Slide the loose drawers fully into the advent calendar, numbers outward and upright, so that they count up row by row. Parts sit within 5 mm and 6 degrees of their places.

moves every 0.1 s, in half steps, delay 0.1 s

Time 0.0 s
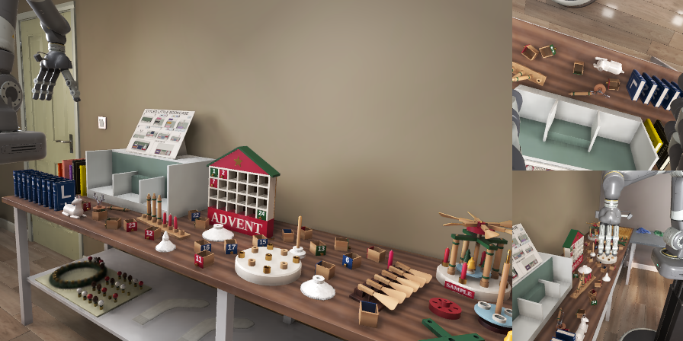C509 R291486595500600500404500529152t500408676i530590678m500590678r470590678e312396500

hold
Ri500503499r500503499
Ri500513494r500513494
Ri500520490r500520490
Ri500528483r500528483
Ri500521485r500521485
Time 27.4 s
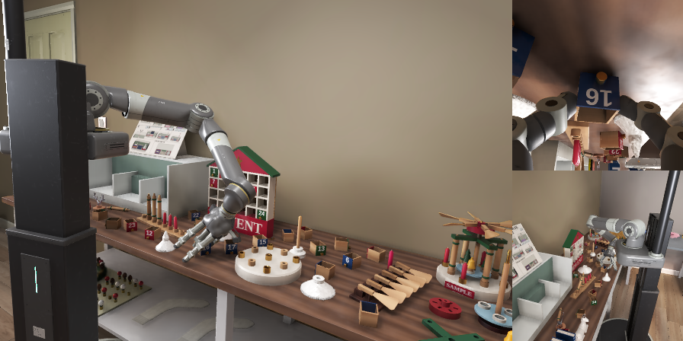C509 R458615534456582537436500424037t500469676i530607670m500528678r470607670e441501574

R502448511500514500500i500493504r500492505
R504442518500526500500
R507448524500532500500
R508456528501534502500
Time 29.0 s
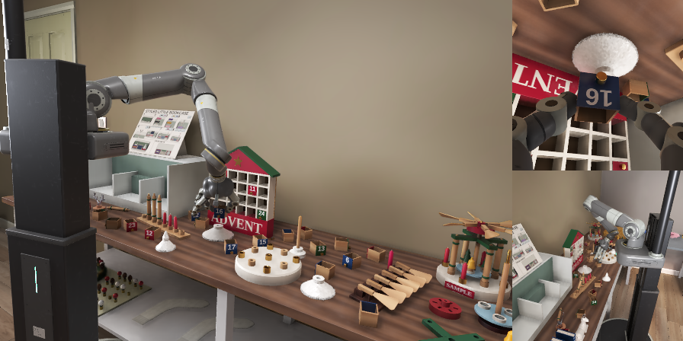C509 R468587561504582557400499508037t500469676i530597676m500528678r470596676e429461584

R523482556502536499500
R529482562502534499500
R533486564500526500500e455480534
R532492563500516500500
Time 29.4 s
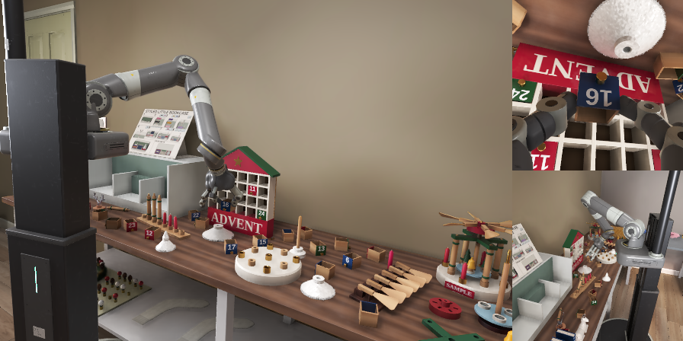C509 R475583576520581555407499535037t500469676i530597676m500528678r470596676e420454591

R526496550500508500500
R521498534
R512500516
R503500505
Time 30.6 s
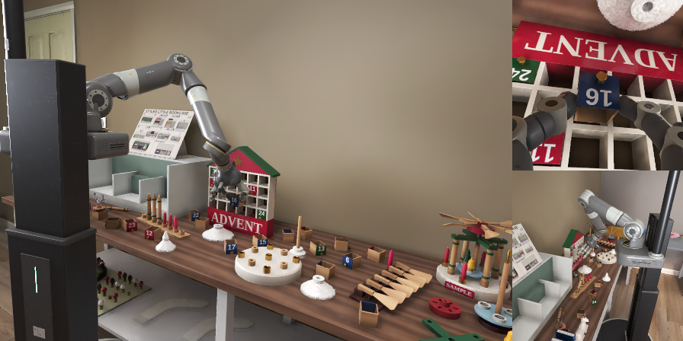C509 R481582586524581553408501540037t500469676i530597676m500528678r470596676e415453595

R506498510
R507500507
R505500509
R505500509
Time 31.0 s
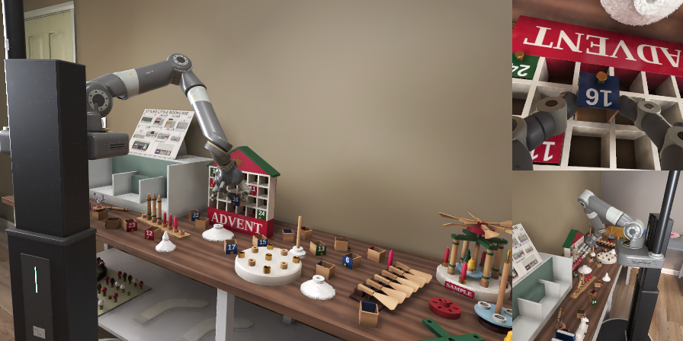C509 R482582588524581553408501540037t500469676i530597676m500528678r470596676e415453595

R505500509
R505500509
R506500510
R504500510
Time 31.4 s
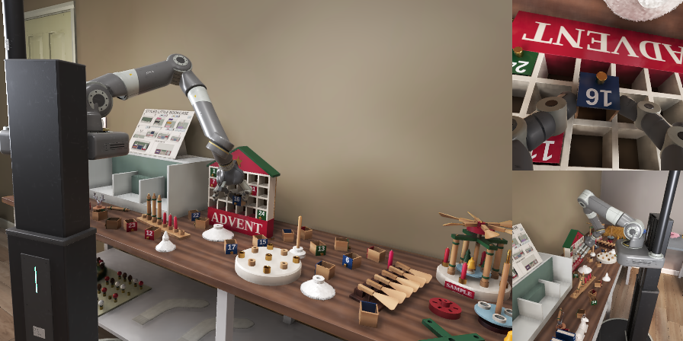C509 R483582589524581553408501540037t500469676i530597676m500528678r470596676e415453595

hold
R500498500
hold
R500500500
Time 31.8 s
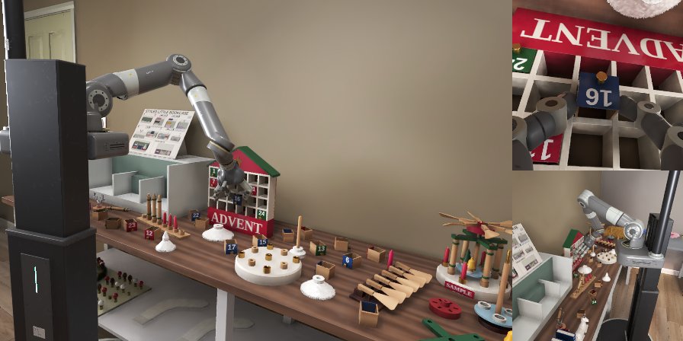C509 R483582590524581553408501540037t500469676i530597676m500528678r470596676e414453596

Rt500519494m500471490
R500500500t500503499m500494499
Rt500499500m500501500
Rt500498500m500502500
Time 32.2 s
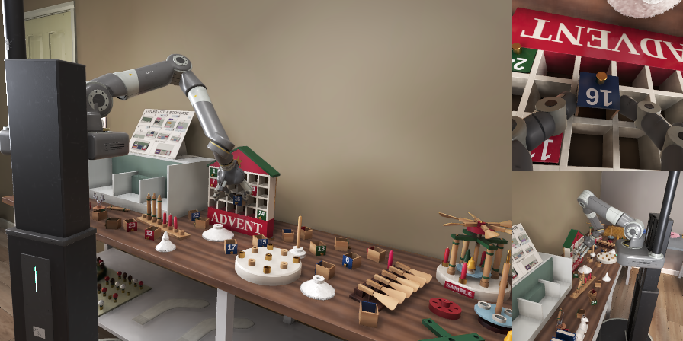C509 R483582590524581553408501540041t500467676i530597676m500531679r470596676e414453596

Rt500497500m500502500
Rt500494500i500505497m500505499r500505497
Rt500493500i500515491m500506499r500516491
Rt500496500i500516490r500520487
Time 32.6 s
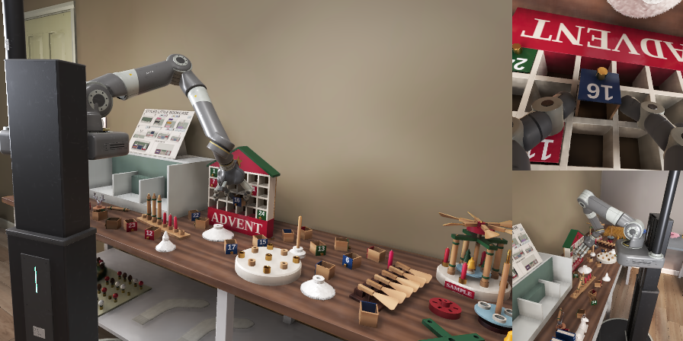C509 R483582590524581553408501540052t500461676i530606670m500536678r470606671e414453596

Ri500516489m500502500r500516489
Ri500514490r500513490
R496500493i500510492r500509493
R486500478i500506495r500506495
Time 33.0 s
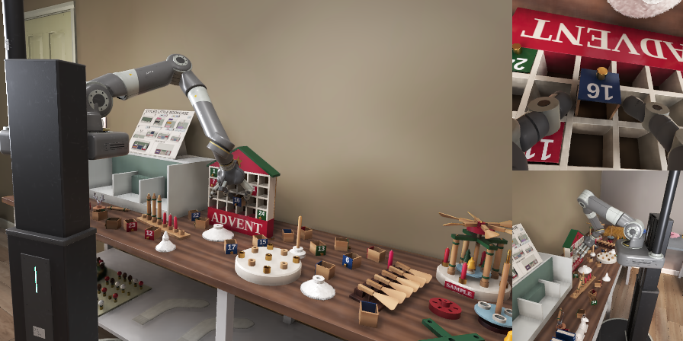C509 R483582589524581553408501540053t500461676i530621660m500537678r470621660e415453596

R477500467i500503497
R474500465500498500500e505500497
R469502472500496500500r500501499
R466506490500494500500
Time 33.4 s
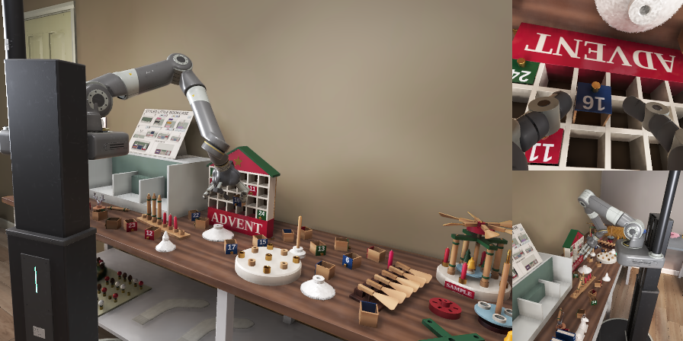C509 R476582582523581554408501538053t500461676i530624657m500537678r470624657e416453594

R471508506500492500500
R479506520500492500500
R493504528500494500500
R508500532
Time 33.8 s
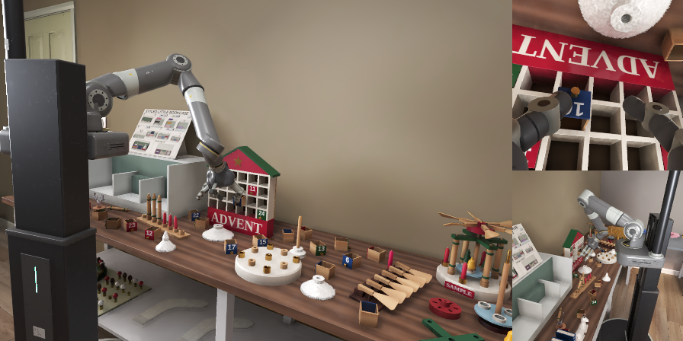C509 R473584586521581555406501534053t500461676i530624657m500537678r470624657e414453596

R517498534
R520498532
R517498527
R512498519
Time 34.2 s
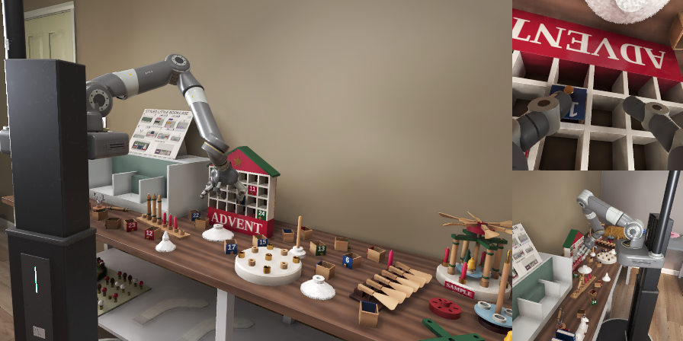C509 R477583593520581555406501534053t500461676i530624657m500537678r470624657e412453597

R506498510
R503500505
hold
hold
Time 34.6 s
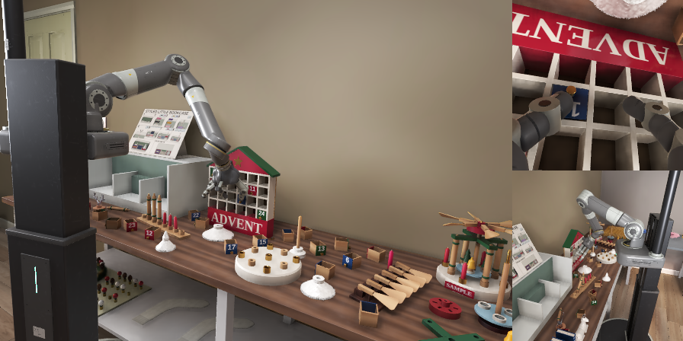C509 R477583594521581554406501534052t500462675i530624657m500537678r470624657e412453598

R491500482500498500500t500495500m500502500
R484502456500494500500t500493501m500503500e519506488
R485504427500484500500t500495500m500503500e539516476
R493506408500476500500t500498500e561524458
R505510398501468502500e576534444
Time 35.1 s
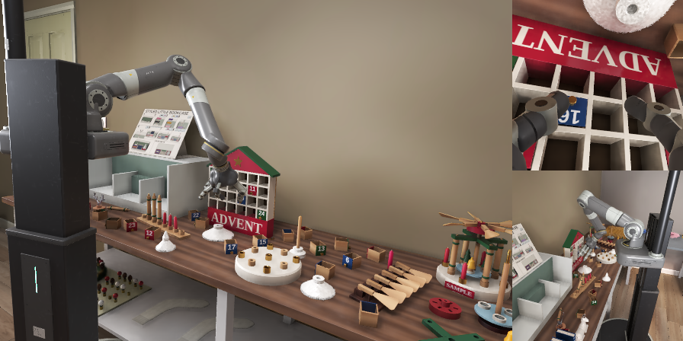C509 R474584580515582556403502524060t500457676i530624657m500540678r470624657e420456593

R515512395501464502500e580544435
R521514393499464503500
R524516394498466501500
R528518393500468500500
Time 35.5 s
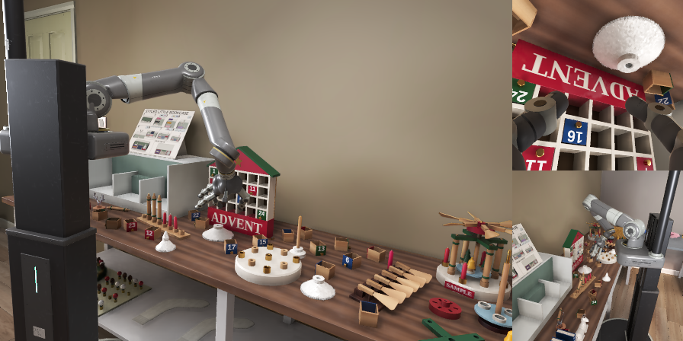C509 R478586560500582558400500500060t500457676i530624657m500540678r470624657e436466578

R529522395500468500500
R526524402498466501500
R521528416498468501500e537558438
R514536442499476498500e525556457
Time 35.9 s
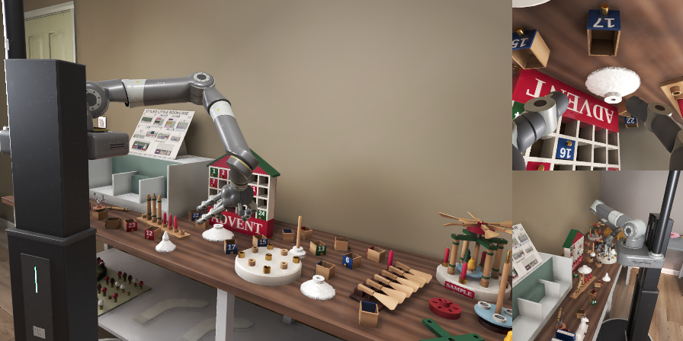C509 R484592535483582555404500472060t500457676i530624657m500540678r470624657e447478561

R507544470499484498500e515552474
R501542494499492498500
R495536508
R496518509
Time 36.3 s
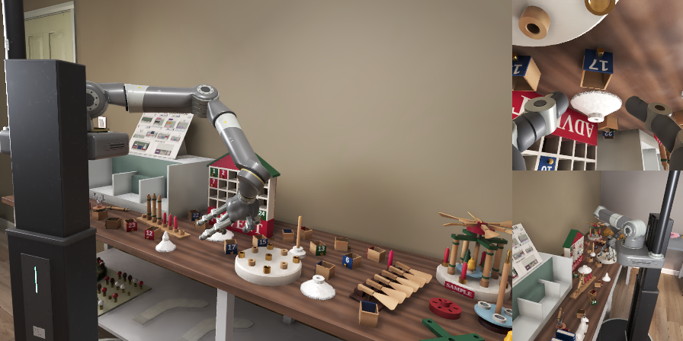C509 R485600531479582554407500464060t500457676i530624657m500540678r470624657e449487558

R498506504
R500500500500500500500
hold
hold
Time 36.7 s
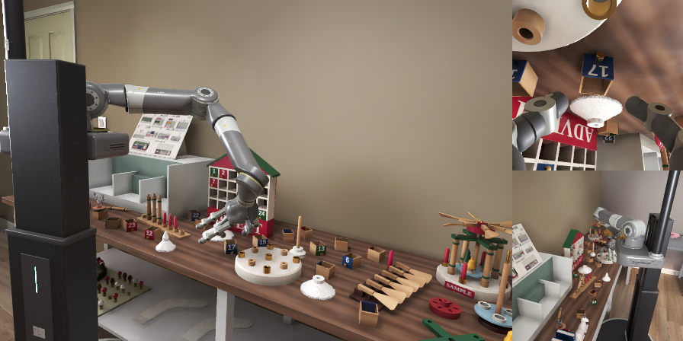C509 R484602532479582554407500464060t500457676i530624657m500540678r470624657e449487558

R497518511
R494538520
R491548524498500501500t500504499i500499501m500494499r500499501
R490548522t500503500i500501500m500497500r500501500
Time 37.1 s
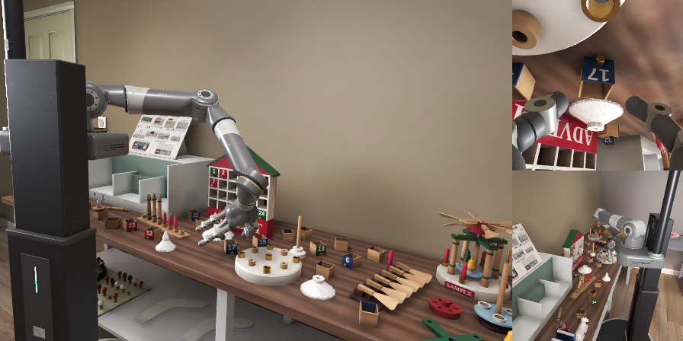C509 R483609536479582553407500464059t500457676i530624657m500539678r470624657e449492559

R493540519t500506499i500499501m500492499r500499501
R495530515t500514498i500494505m500481496r500494505
R498514508t500503500i500499501m500496500r500499500
R498504501t500498501i500502498m500507502r500505496
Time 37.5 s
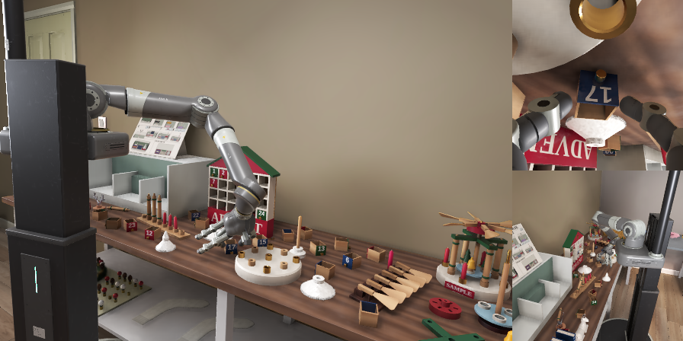C509 R482615539479582553407499464040t500465675i530621660m500528676r470618663e448496561

Rt500502500i500503498m500497500r500507494
Rt500515496i500496503m500476493r500503498
Rt500527491i500493506m500459483r500496503
Rt500529490i500492506m500460481r500492507
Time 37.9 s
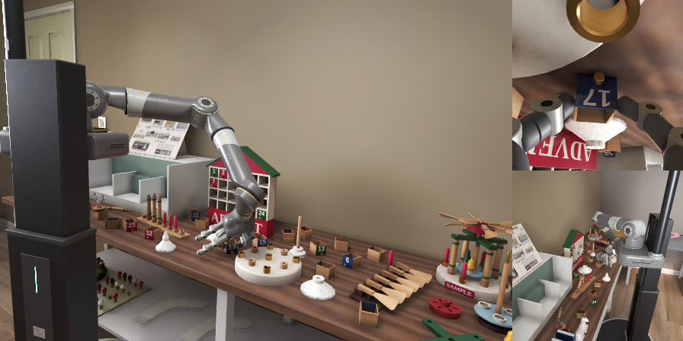C509 R482616539479582553407499464037t500466675i530620661m500527677r470621661e448496561

Rt500530489i500492506m500459481r500492506
Ri500492506r500492506
Ri500492505r500492505
Ri500492505r500492505
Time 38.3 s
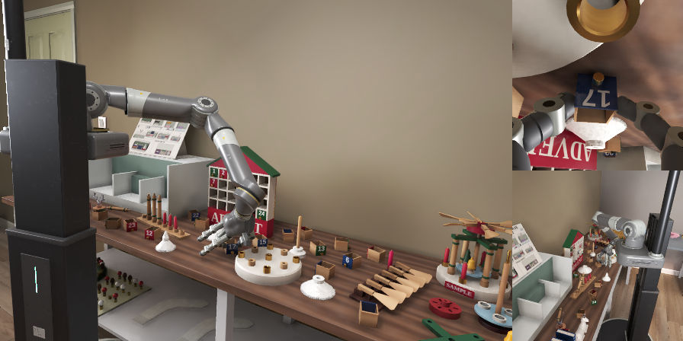C509 R482616539479582553407499464037t500467675i530612667m500527677r470612667e448496561

Rt500529490i500492505r500492505
R498496501i500492505r500492504
R499480503i500492505r500494503
R499462503500504500500i500493503r500495502
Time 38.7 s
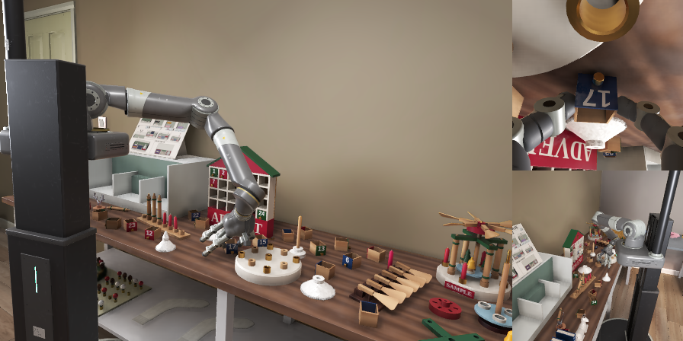C509 R482614539479582553407500464037t500467675i530601674m500527677r470601674e448494561

R499444510500512500500i500496502r500495502
R497436518500520500500
R496440528500528500500i500498501r500496502e482442535
R497450533500532500500e478448537
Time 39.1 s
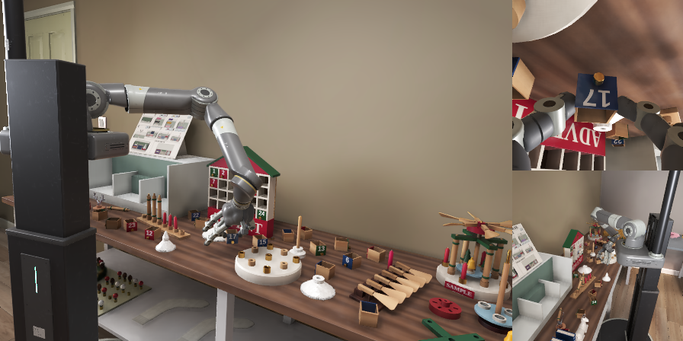C509 R482603542486582555403500475037t500467675i530597676m500527677r470596675e445482567

R500456538500534500500e476444534
R501458539500534500500
R502462541500532500500
R504464545501532502500
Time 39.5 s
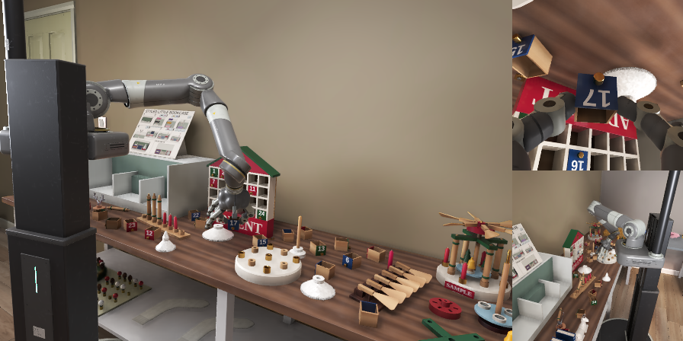C509 R482593550501583556400500501037t500467675i530595676m500527677r470594677e439470574

R506466548501534502500
R507468550500534500500
R512470558502532499500
R518472564502530499500
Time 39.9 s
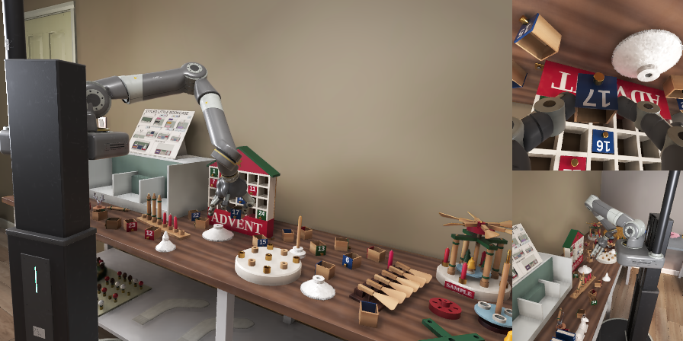C509 R484585563517582555405500530037t500467675i530595676m500527677r470594677e430459582

R525480564502522499500e461478536
R527490559502512499500e473494528
R524496544e484500519
R519498531
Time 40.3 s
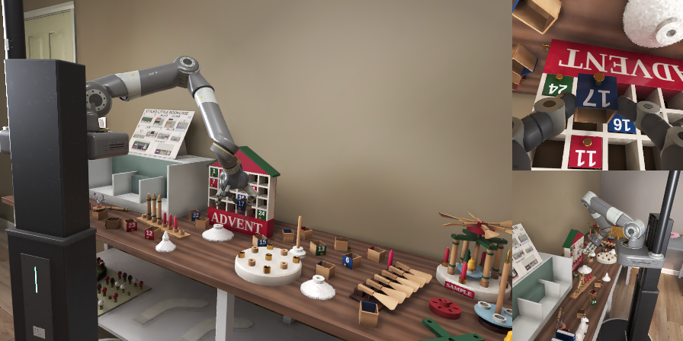C509 R490582575523582553408500540037t500467675i530595676m500527677r470594677e424456588

R511500514
hold
hold
R498500501500502500500
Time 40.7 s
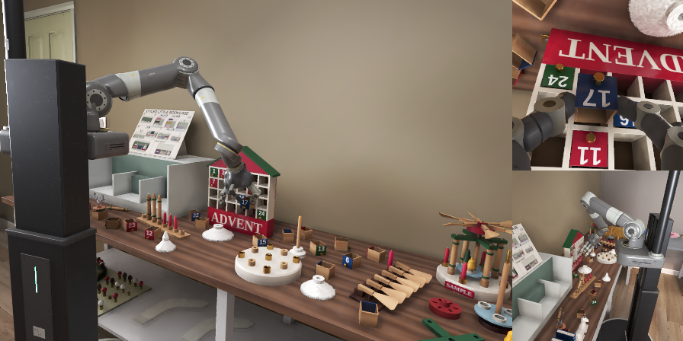C509 R491582577523582553408500540037t500467675i530595676m500527677r470594677e424457589

R498500504502506499500
R499500506503508501500
R501500506
R505500509
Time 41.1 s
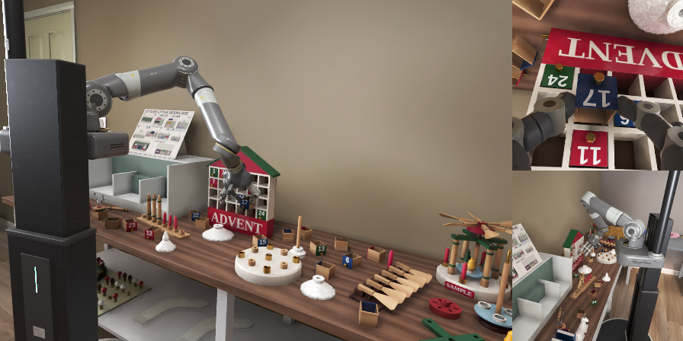C509 R491582578525581553410499544037t500467675i530595676m500527677r470594677e423456589

R505500511
R505500511
R505500509
R505500509
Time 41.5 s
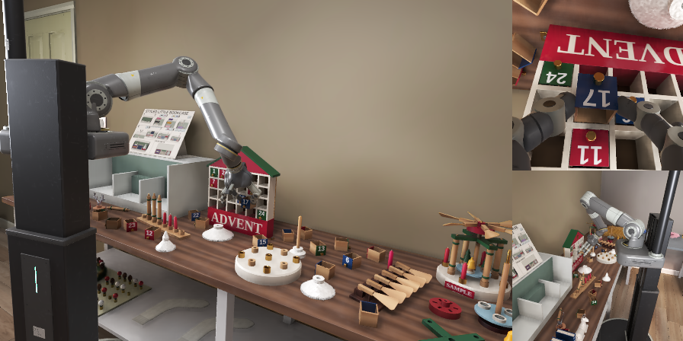C509 R492582580525581553410499544037t500467675i530595676m500527677r470594677e423456590

R506498510
R506498510
R505500509
R503500505
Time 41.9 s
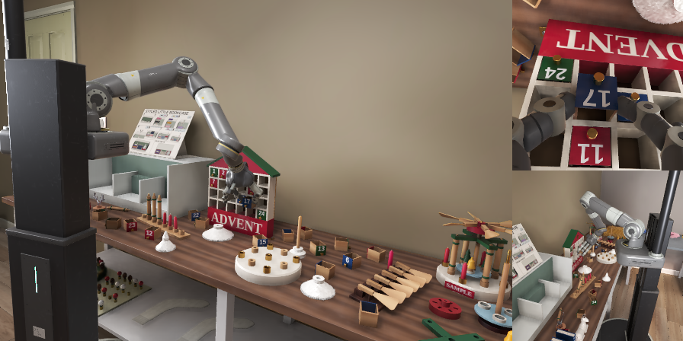C509 R494582582525581553410499544037t500467675i530595676m500527677r470594677e422457590

hold
hold
Rt500515496m500477492
Rt500501500m500499500
Rt500499500m500501500
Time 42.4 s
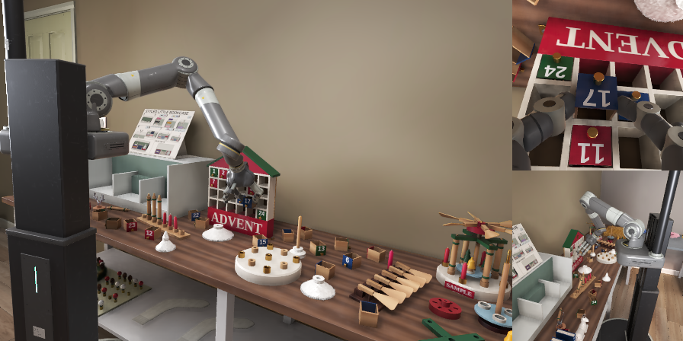C509 R494582583525581553410499544040t500466675i530595676m500529677r470594677e422457590

Rt500498500m500502500
Rt500496500m500502500
Rt500495500i500508496m500506500r500507497
Rt500495500i500517491m500507500r500522488
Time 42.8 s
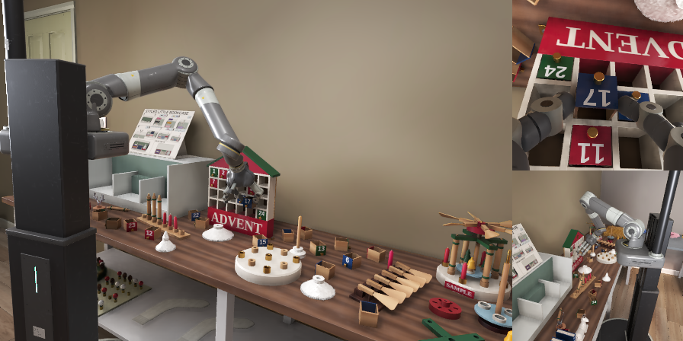C509 R494582583525581553410499544046t500463675i530597676m500532677r470596676e422457590

Rt500498500i500522486m500505500r500521487
Rt500499501i500519487r500516489
Rr500511491
R494500490i500507494m500501501r500509493
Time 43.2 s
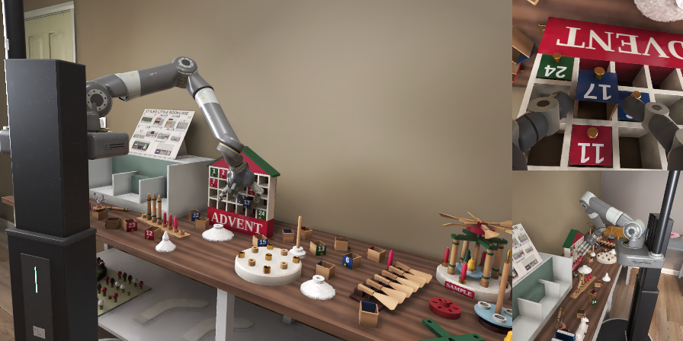C509 R494582583525581553410499544053t500460676i530621660m500537677r470618662e422456590

R483500473i500503497
R475500464500498500500i500503497
R471502468500496500500i500505496r500501499
R468504482500492500500
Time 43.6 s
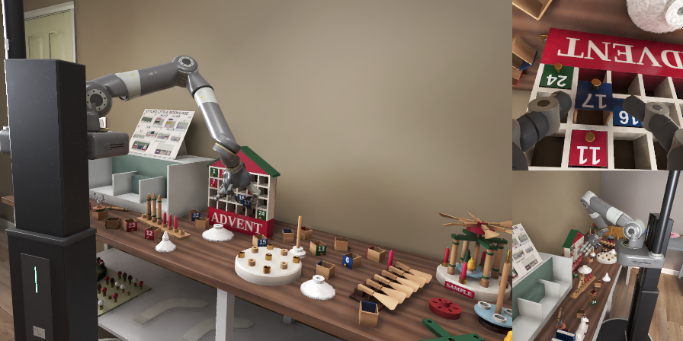C509 R488582576524581553409499542054t500460676i530623658m500538678r470624658e423455588

R470506497500488500500i500503497
R477506509500488500500
R485504518500490500500e493508511
R497502525500492500500r500502498
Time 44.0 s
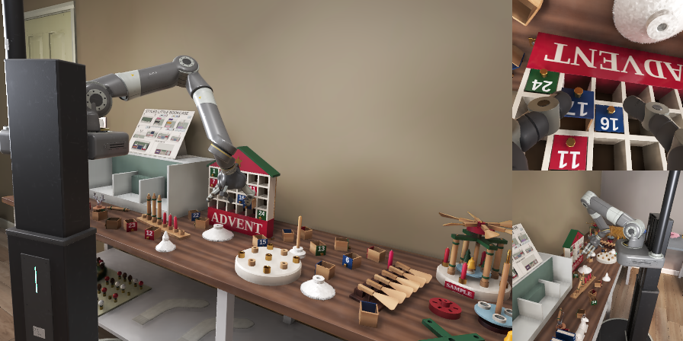C509 R484583578520581555406500535054t500460676i530625657m500538678r470623658e423456589

R511500533
R519498535
R520498532
R517498527
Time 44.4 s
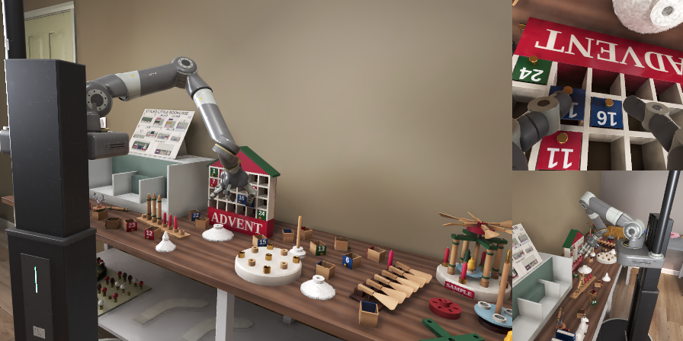C509 R488583586519581555406500534054t500460676i530625657m500538678r470623659e421457591

R510498517
R505498509
R503498505500500500500
R503500505
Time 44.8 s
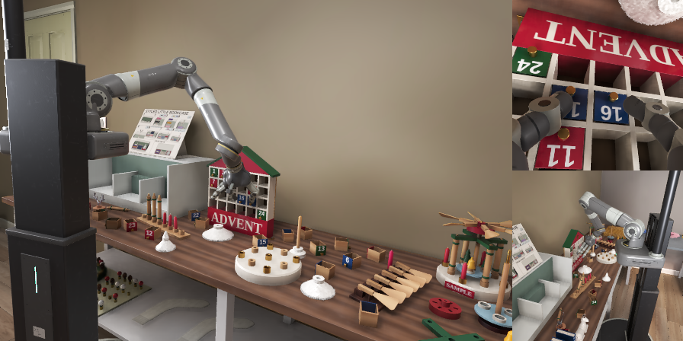C509 R488583587519581555406499534053t500462676i530625657m500538678r470623659e420457592

hold
Rt500498500
R499498494t500494500m500503499
R491498477500500500500t500493500
R485498460m500503500
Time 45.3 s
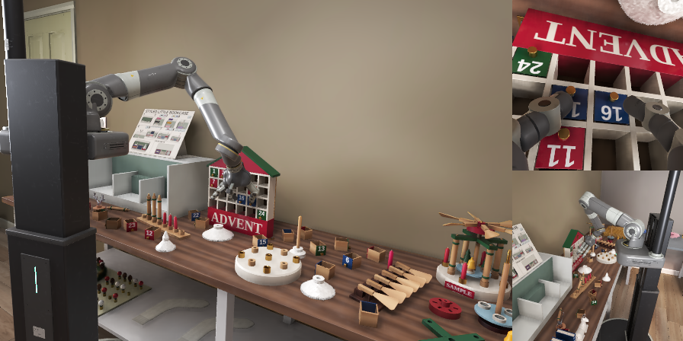C509 R488583585519581555406499534058t500458676i530625657m500539678r470623659e421456591

R484494456t500498500
R490488450500502500500t500501500e512496485
R497486441500506500500t500501500
R504484430500514500500
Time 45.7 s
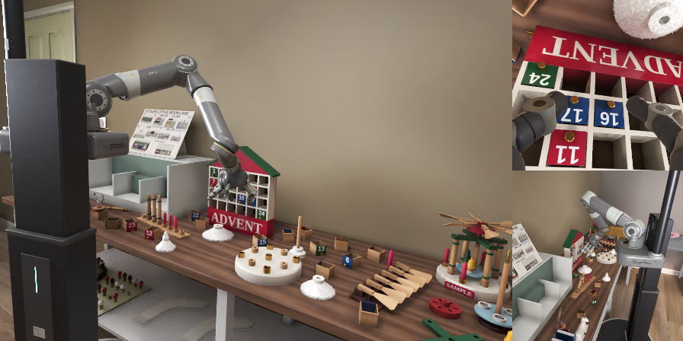C509 R486581575520581554407500536062t500456676i530625657m500541678r470623659e424455588

R518478419499524498500
R531476420499532498500
R538478432499536498500
R540482443499538498500e503492489
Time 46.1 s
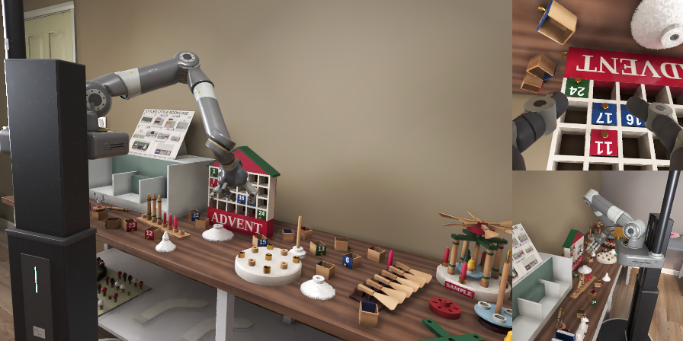C509 R491577558532581549416501554061t500457676i530625657m500541678r470623659e427451581

R541484449497538499500e498496497
R543484452497536499500e497496499
R543484452497536499500e499496498
R543486452497538499500e498498501
